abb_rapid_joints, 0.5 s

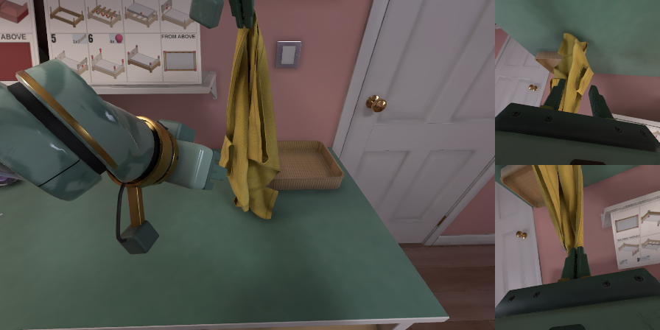R joints 155 3 -107 76 -117 92 -130, 591 5 480, 83 -8 -55, 10 100 1, 3. L joints 117 38 -80 137 98 -102 112, 463 69 275, 69 -27 -67, 36 93 -1, 45. Torso joints 248. Base. Head 0 36. Camera 193 0 479, 81 0 -58, 0 -100 0
T_ROB_R: MoveAbsJ [155.4,3.4,-107.4,76.2,-116.8,91.5,-130.5], vmax, fine, tool0;
T_ROB_R: g_MoveTo 2.5;
T_ROB_L: MoveAbsJ [117.4,38.2,-79.9,136.7,97.6,-102.1,111.6], vmax, fine, tool0;
T_ROB_L: g_MoveTo 45.2;
Set_torso [248.3];
Set_base [0.0,0.0,0.0];
Set_head [-0.1,35.6];

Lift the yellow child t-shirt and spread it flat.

T_ROB_R: g_MoveTo 1.4;
Set_head [-0.1,35.7];
